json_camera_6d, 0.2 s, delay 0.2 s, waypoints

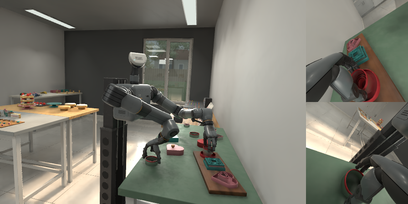R -7 322 1023, -5 99 13, -79 -12 60, 86, tips 17 -4 124, 28 98 125, 6 97 125, -13 40 67. L 342 282 1110, -4 99 12, -11 -13 99, 59, tips 17 -9 124, 27 -83 125, 6 -84 125, -13 -41 60. Base. Camera 481, 5 -99 -13
{"right": {"position": [-0.007, 0.322, 1.023], "rotation": [-0.610, 0.069, -0.789, -0.790, -0.121, 0.601], "gripper": 0.086, "thumb": [0.017, -0.004, 0.124], "index": [0.028, 0.098, 0.125], "middle": [0.006, 0.097, 0.125], "ring": [-0.013, 0.040, 0.067]}, "left": {"position": [0.342, 0.282, 1.110], "rotation": [-0.993, -0.021, -0.114, -0.111, -0.126, 0.986], "gripper": 0.059, "thumb": [0.017, -0.009, 0.124], "index": [0.027, -0.083, 0.125], "middle": [0.006, -0.084, 0.125], "ring": [-0.013, -0.041, 0.060]}, "base": [0.000, 0.000, 0.000]}

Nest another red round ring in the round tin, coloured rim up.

{"right": {"position": [-0.006, 0.322, 1.023], "rotation": [-0.617, 0.069, -0.784, -0.785, -0.120, 0.608], "gripper": 0.086, "thumb": [0.017, -0.004, 0.124], "index": [0.028, 0.098, 0.125], "middle": [0.006, 0.098, 0.125], "ring": [-0.013, 0.040, 0.066]}, "left": {"position": [0.342, 0.303, 1.112], "rotation": [-0.993, -0.021, -0.112, -0.109, -0.131, 0.985], "gripper": 0.044, "thumb": [0.017, -0.015, 0.124], "index": [0.027, -0.080, 0.124], "middle": [0.006, -0.082, 0.125], "ring": [-0.014, -0.041, 0.060]}, "base": [0.000, 0.000, 0.000]}
